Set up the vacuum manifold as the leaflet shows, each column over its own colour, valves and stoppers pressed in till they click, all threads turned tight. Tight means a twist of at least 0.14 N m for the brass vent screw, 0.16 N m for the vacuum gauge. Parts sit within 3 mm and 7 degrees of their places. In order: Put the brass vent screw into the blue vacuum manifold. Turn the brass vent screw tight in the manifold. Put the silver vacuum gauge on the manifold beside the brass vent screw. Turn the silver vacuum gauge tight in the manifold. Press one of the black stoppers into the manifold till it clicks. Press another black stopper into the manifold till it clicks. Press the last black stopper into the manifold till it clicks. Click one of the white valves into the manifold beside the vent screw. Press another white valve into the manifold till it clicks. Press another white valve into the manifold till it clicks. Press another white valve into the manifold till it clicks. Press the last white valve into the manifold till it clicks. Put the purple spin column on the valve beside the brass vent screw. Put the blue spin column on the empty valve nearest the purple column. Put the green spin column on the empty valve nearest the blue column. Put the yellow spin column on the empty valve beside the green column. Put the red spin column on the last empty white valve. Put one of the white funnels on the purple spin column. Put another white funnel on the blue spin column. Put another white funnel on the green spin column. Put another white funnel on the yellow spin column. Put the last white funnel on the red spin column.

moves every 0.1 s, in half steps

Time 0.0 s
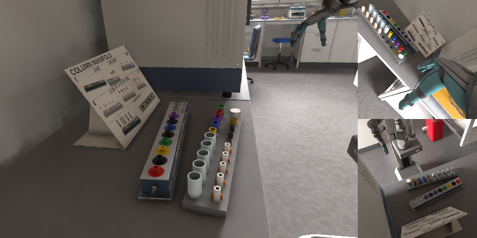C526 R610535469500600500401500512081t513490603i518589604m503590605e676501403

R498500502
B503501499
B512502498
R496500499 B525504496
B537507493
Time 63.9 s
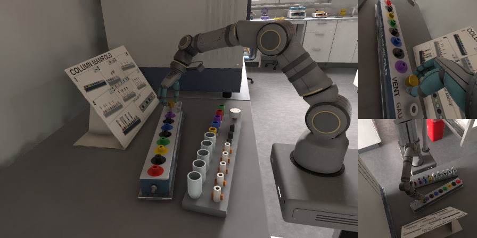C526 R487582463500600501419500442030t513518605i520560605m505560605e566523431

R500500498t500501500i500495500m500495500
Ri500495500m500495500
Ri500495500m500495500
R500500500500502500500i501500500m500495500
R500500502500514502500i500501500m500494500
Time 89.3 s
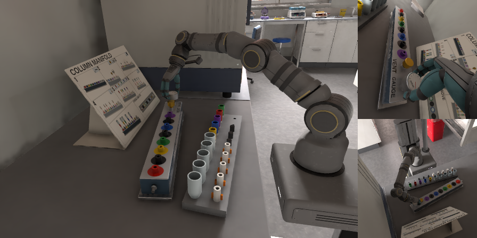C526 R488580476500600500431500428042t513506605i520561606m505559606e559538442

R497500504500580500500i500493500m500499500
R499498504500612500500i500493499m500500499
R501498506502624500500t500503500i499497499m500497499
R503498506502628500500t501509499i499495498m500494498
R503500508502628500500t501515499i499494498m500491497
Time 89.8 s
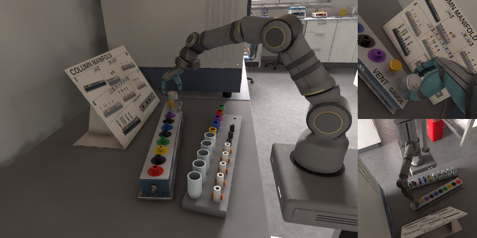C526 R488580476501600500400501503038t512507604i520557605m506558606e568520427

R505500507500628500500t501515499i499492498
R505500507500628500500t501514499m499490497e484488411
R505502505500628500500
R505500505502628500500i498491498
R506500503502630498500
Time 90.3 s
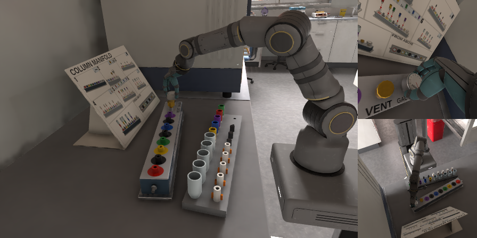C526 R488580478500600498438501578037t513509604i521558605m505558606e565518409

R506498501504630499500
R506498501504630499500
R506498499502628498500
R506500497502624498500
R504498497500618498500
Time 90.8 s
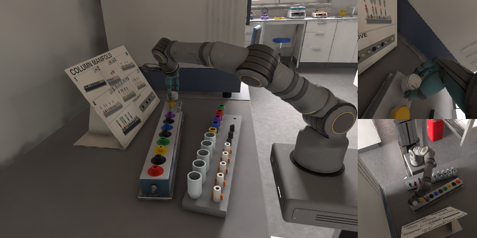C526 R490580478499600500537500593037t513508605i520557606m505557606e546536403

R505500495500592498500
hold
R503500496500520500500
Rt500509499i499494498m500492497
Rt499511499
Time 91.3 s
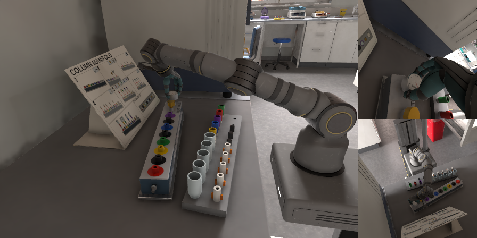C526 R490580478500600501565499576037t513508604i520557605m505557606e541546414

R500498500500500500500t499513499i499493498m500491496
hold
hold
Rm500491497
hold
R500500500500500500500
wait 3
R500498498t499509500i499495499m500494498
R498498498498498500500t500502500i500499500m500499500
Rt500499500i500501500m500501500
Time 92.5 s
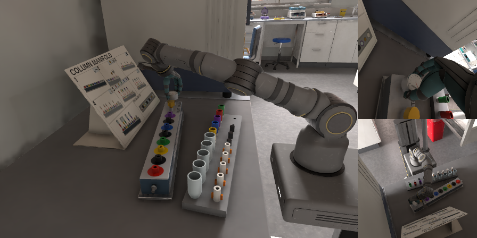C526 R490580478500600501565500576038t513507605i520558605m506558606e541546415

R498500498498492500500t500498500i500501500m500501500
R498498500500462500500t500498500i500501500m500501500
R498498502500426500500t500497500i500502500m500502500
R498498502500396500500t500494499i500509499m500509499
R498500502500380500500t500496500i499514499m500514499
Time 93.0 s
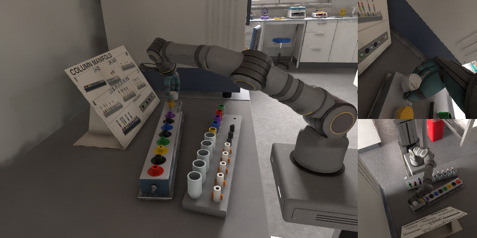C526 R490580478500600499534501594046t513504604i521562606m506563606e545537405

R496502501502374500500t500499500i499511500m500511499
R496502499502372500500t500503500i500505500m500505499
R496502497500372500500t500505500
R496502497500372500500i500499500m500499500
R496498499500372502500t500503500
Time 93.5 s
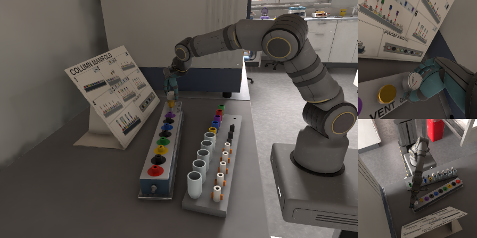C526 R489581477501600499443502582054t513505604i520572605m506572605e563519407

R496494499502372502500
R496492499502372502500
R496494497500370502500
R496496497497370504500
R498498498496370503500
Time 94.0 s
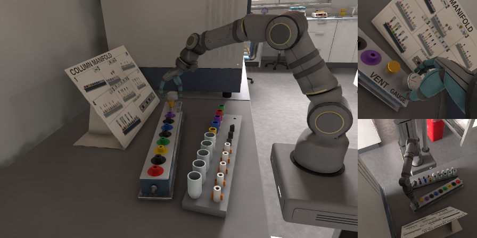C526 R488581476502600501401502510053t513507604i520572605m506572605e569519426

R501498496496372501500
R501498496496376501500
R502500498498402500500
R504502501498442500500t499502500
R504502501498476500500
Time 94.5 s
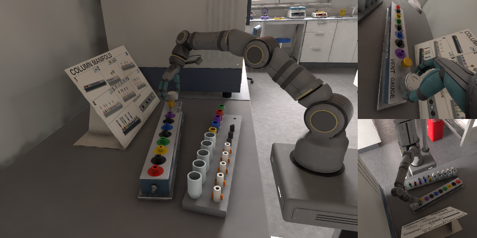C526 R488580476500600501430500428054t513506604i520572605m506572605e560536442

Rt499502500
Rt499502500
hold
Rt500501500i500495500m500495500
R502500500
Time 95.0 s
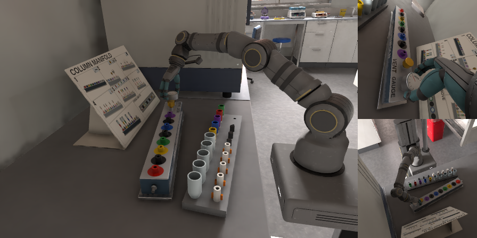C526 R488580476500600500432500426050t512507604i520569605m506570605e560538443

Ri500495500m500495500
Ri500495500m500495500
Ri500495500m500495500
Ri500495500m500495500
Ri500495500m500495500
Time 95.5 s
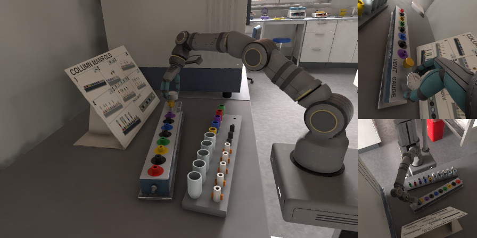C526 R488580476500600500432500426042t513507604i520562605m506562605e560538443

Ri500495500m500495500
R498498500500522500500i500495500m500495500
R498500502500560500500t500504500i500499500m500499500e526432453
R499500504500598500500t501510500i500497499m500498499
R501498506500618500500t502517499i499495499m499496499
